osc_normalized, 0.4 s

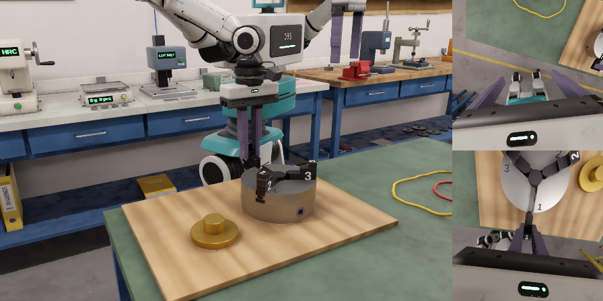R 296 -424 98, 0 0 -100, -42 -91 0, 19. L 368 -58 293, 0 0 -100, 0 -100 0, 128. Base. Camera 773 -1094 394, -60 73 -33, 78 63 -3

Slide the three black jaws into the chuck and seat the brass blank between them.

[0.024, -0.010, -0.012, 0.000, 0.000, 0.000, 0.98, 0.000, 0.000, 0.000, 0.000, 0.000, 0.000, -1.00, 0.000, 0.000, 0.000]
